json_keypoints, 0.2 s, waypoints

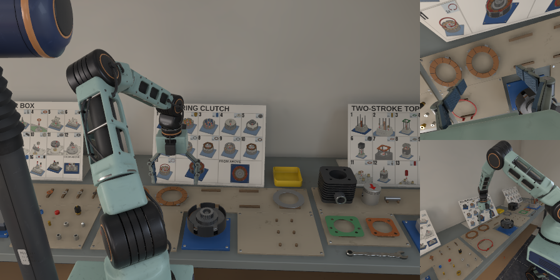R 551 8 86, 0 0 -100, 1 -100 0, 128. Base. Camera -544 -196 824, 88 7 -47, 7 -100 -2
{"arm": {"points": [551.7, 8.6, 205.9, 550.9, 82.4, 85.6, 551.7, -66.1, 86.2]}, "base": [0.0, 0.0, 0.000]}

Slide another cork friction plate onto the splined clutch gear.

{"arm": {"points": [571.8, 22.2, 168.5, 571.5, 97.3, 49.0, 572.3, -51.1, 47.9]}}
